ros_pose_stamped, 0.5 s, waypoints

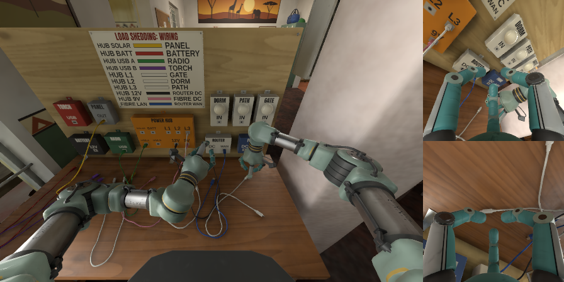R 583 -188 76, 0 -1 -100, -21 98 -1, 30, tips 0 -23 132, 20 12 133, -20 12 133. L 544 22 259, 95 -30 0, -5 -17 98, 32, tips 0 24 146, 21 -12 146, -21 -12 147. Base. Head 0 36. Camera 114 0 610, 81 0 -59, 0 -100 0
right_pose: {position: {x: 0.5827, y: -0.1885, z: 0.0758}, orientation: {x: 0.105, y: -0.994, z: 0.003, w: 0.002}}
right_gripper: {position: 0.0302}
right_thumb: {thumb_x: 0.0000, thumb_y: -0.0229, thumb_z: 0.1322}
right_index: {index_x: 0.0202, index_y: 0.0116, index_z: 0.1328}
right_middle: {middle_x: -0.0198, middle_y: 0.0120, middle_z: 0.1326}
left_pose: {position: {x: 0.5439, y: 0.0222, z: 0.2587}, orientation: {x: 0.606, y: 0.368, z: 0.466, w: 0.530}}
left_gripper: {position: 0.0321}
left_thumb: {thumb_x: 0.0000, thumb_y: 0.0238, thumb_z: 0.1462}
left_index: {index_x: 0.0209, index_y: -0.0123, index_z: 0.1463}
left_middle: {middle_x: -0.0209, middle_y: -0.0122, middle_z: 0.1466}
base: {forward: 0.0000, left: 0.0000, turn_left: 0.000}
head: {pan: 0.001, tilt: 0.628}

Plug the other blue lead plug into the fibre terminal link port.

right_pose: {position: {x: 0.6102, y: -0.1853, z: 0.0483}, orientation: {x: 0.122, y: -0.993, z: 0.001, w: -0.002}}
right_gripper: {position: 0.0300}
right_thumb: {thumb_x: 0.0000, thumb_y: -0.0237, thumb_z: 0.1327}
right_index: {index_x: 0.0202, index_y: 0.0112, index_z: 0.1328}
right_middle: {middle_x: -0.0203, middle_y: 0.0112, middle_z: 0.1327}
left_pose: {position: {x: 0.5438, y: 0.0220, z: 0.2588}, orientation: {x: 0.606, y: 0.367, z: 0.466, w: 0.530}}
left_gripper: {position: 0.0324}
left_thumb: {thumb_x: 0.0000, thumb_y: 0.0243, thumb_z: 0.1460}
left_index: {index_x: 0.0207, index_y: -0.0123, index_z: 0.1463}
left_middle: {middle_x: -0.0219, middle_y: -0.0129, middle_z: 0.1468}
base: {forward: 0.0001, left: 0.0009, turn_left: 0.001}
